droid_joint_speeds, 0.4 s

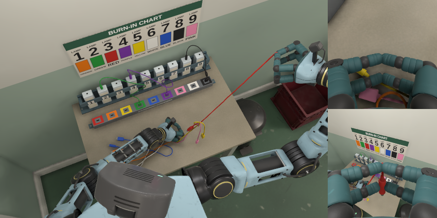R joints -33 74 107 95 119 -102 73, 298 -498 1422, 82 43 -38, 47 -88 0, 0, tips 19 -6 109, 19 6 109, -19 10 109, -19 -11 108. L joints 40 -13 -84 54 41 -29 90, 404 -272 813, 23 -69 -69, -94 -33 2, 0, tips 19 4 108, 19 -6 109, -19 -6 108, -19 5 108. Torso joints 771. Base. Camera -39 -49 2125, 39 -14 -91, -36 -93 -1

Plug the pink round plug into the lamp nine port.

[0.01, 0.10, 0.03, -0.12, -0.03, -0.05, 0.00, 1.00, 0.000, 0.000, 0.000, 0.000, 0.000, 0.000, 0.000, 0.000, 0.000, 0.000, 0.000, 0.000, 0.00, 0.00, 0.00, 0.00, 0.00, 0.00, 0.00, 1.00, 0.000, 0.000, 0.000, 0.000, 0.000, 0.000, 0.000, 0.000, 0.000, 0.000, 0.000, 0.000, 0.000, 0.000, 0.000, 0.000]
